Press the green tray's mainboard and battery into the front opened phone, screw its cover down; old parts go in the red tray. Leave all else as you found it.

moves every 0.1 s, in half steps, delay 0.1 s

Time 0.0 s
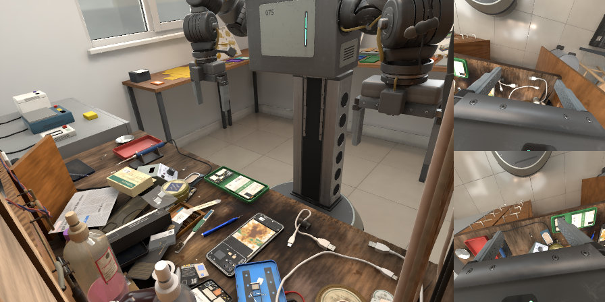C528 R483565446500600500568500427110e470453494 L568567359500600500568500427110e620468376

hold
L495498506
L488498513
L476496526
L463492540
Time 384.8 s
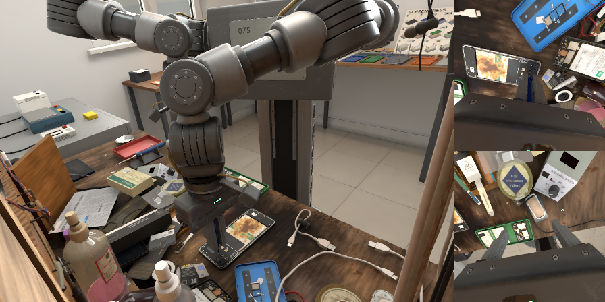C528 R471586409500600500432500573088e416493419 L485598342500600499435500424008e540510361

L500506500501374501500e501506499
L500506500500374500500e501504499
L500506500500374500500e500500500
L500506500501372499500e501502499
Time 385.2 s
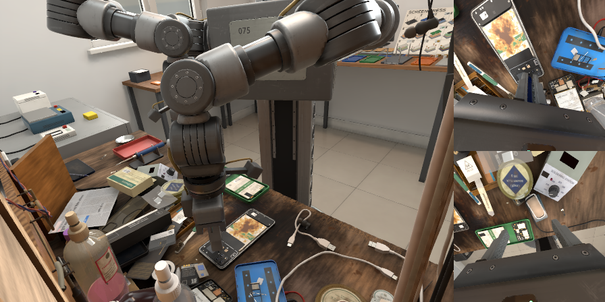C528 R471586409500600500432500573088e416493419 L485598342500600500519500402008e540510361

L500506500501382501500e503510497
L500506500501424501500
L500506500500468500500
hold
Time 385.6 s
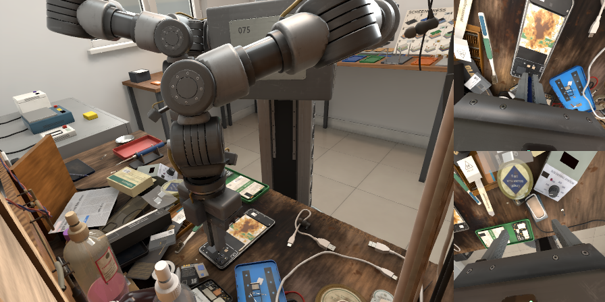C528 R471586409500600500432500573088e416493419 L485598342500600500575500434008e540511360

hold
hold
L500502500
L500498500501508501500
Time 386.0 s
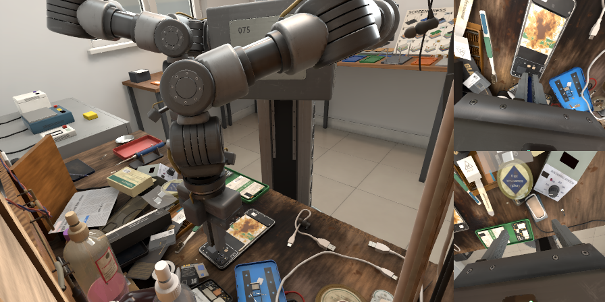C528 R471586409500600500432500573088e416493419 L485598342500600500576500435008e540511360

L500496500500546500500
L500498500500590500500e497472506
L499498501500614500500
L501498501500618500500
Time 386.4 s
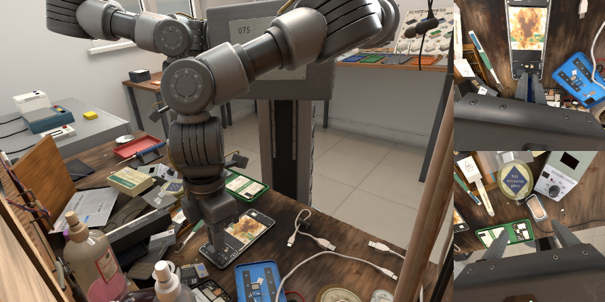C528 R471586409500600500432500573088e416493419 L485598342500600500543500410008e540509361

L500498500500618500500
L500500500500620500500
L500498500500618500500e499488504
L501500501500618500500e503496500
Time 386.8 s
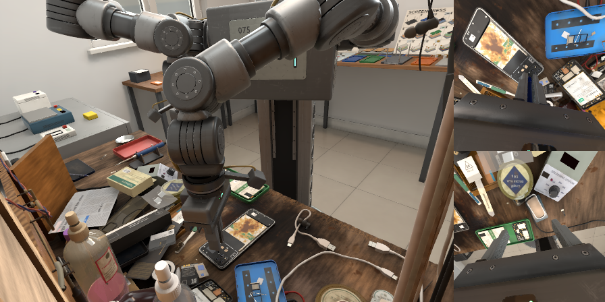C528 R471586409500600500432500573088e416493419 L485598342501600500461501408008e538503363

L500500500500618500500e500500500
L500500500500618500500e500500500
L500500500500620500500e500500500
L500500500500618500500e503496500
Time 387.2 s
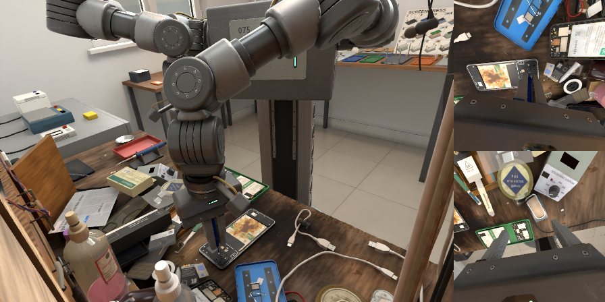C528 R471586409500600500432500573088e416493419 L485598342501600500402501478008e538503363

L500498500500618500500e504498498
L500498500500618500500e504498498
L500500500500618500500e500500500
L500500500500620500500e504498498
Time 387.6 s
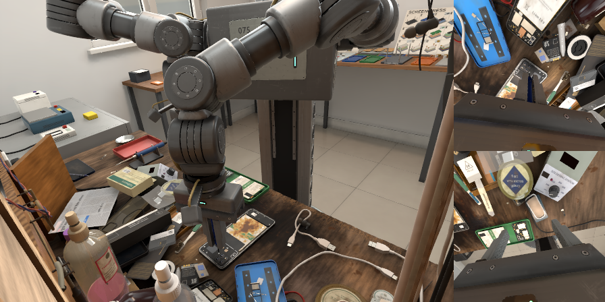C528 R471586409500600500432500573088e416493419 L485598342500600500413501549008e539502363

L500500500500618500500e506500497
L500500500500618500500e506500497
L500500500500618500500e501502499
L500500500500618500500
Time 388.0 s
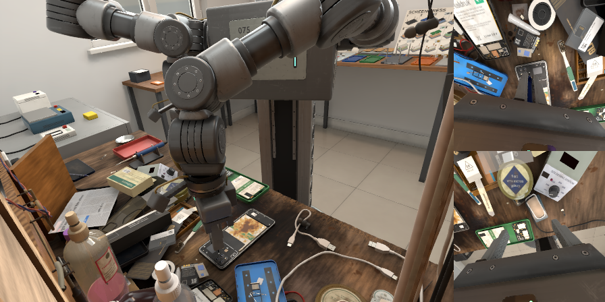C528 R471586409500600500432500573088e416493419 L485598342500600499479501598008e539502363

L501500499500618500500e500498500
L500498500500618500500e503504497
L501500501500620500500e504506496
L500500500500610500500
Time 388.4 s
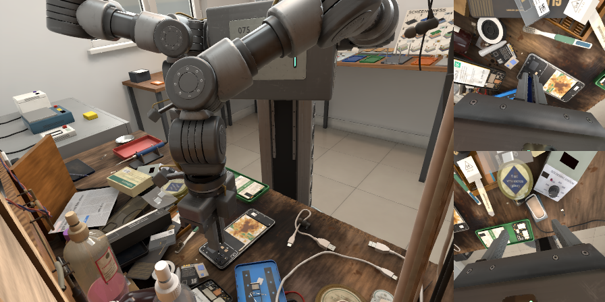C528 R471586409500600500432500573088e416493419 L485598342499600500559501581008e539502362

L500504500501572499500
L500504500
hold
L500504500
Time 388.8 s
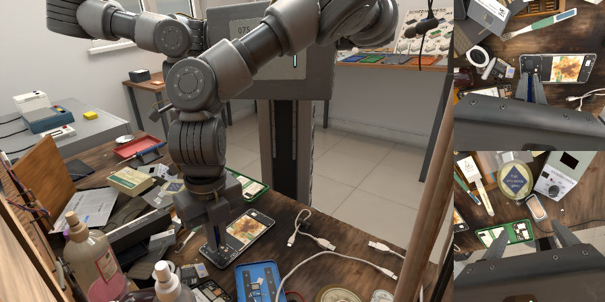C528 R471586409500600500432500573088e416493419 L485598342500600500587500549008e538501363

hold
hold
L500504500500492500500
L500504500500484500500
L500506500500478500500
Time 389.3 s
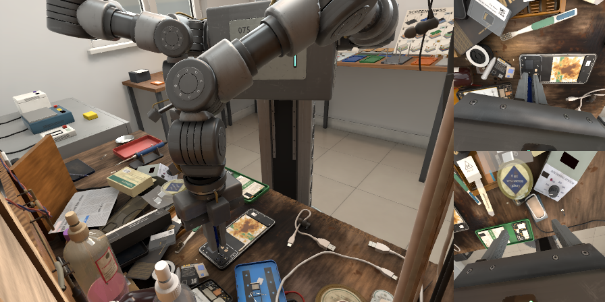C528 R471586409500600500432500573088e416493419 L485598342500600500586500551008e538502363

L500506500500470500500
L500506500500436500500
L500506500500400500500
L500506500500378500500
